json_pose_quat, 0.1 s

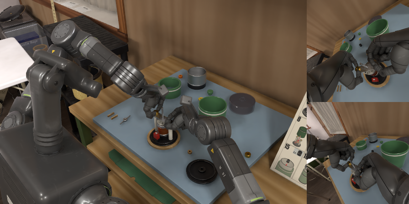R 432 -20 105, -37 73 -57, 89 46 1, 0, tips 19 40 105, 19 54 106, 6 44 71, -10 41 63, -21 39 58. L 437 34 107, 0 -1 -100, -95 -30 0, 4, tips 18 -33 106, 18 -62 107, 6 -43 71, -10 -40 64, -21 -39 57. Base. Camera -84 -587 745, 52 62 -59, 74 -67 -6
{"right": {"position": [0.432, -0.020, 0.105], "rotation": [0.394, -0.457, -0.759, -0.246], "gripper": 0.000, "thumb": [0.019, 0.040, 0.105], "index": [0.019, 0.054, 0.106], "middle": [0.006, 0.044, 0.071], "ring": [-0.010, 0.041, 0.063], "little": [-0.021, 0.039, 0.058]}, "left": {"position": [0.437, 0.034, 0.107], "rotation": [0.002, 0.805, -0.593, 0.001], "gripper": 0.004, "thumb": [0.018, -0.033, 0.106], "index": [0.018, -0.062, 0.107], "middle": [0.006, -0.043, 0.071], "ring": [-0.010, -0.040, 0.064], "little": [-0.021, -0.039, 0.057]}, "base": [0.000, 0.000, 0.000]}

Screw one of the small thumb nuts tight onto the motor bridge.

{"right": {"position": [0.432, -0.020, 0.097], "rotation": [0.397, -0.459, -0.757, -0.242], "thumb": [0.018, 0.039, 0.106], "index": [0.018, 0.056, 0.107], "middle": [0.006, 0.044, 0.072], "ring": [-0.010, 0.041, 0.064]}, "left": {"rotation": [0.003, 0.784, -0.620, 0.000], "gripper": 0.000, "thumb": [0.020, -0.051, 0.096], "index": [0.022, -0.042, 0.095], "middle": [0.006, -0.043, 0.069], "ring": [-0.010, -0.040, 0.061], "little": [-0.020, -0.040, 0.055]}}
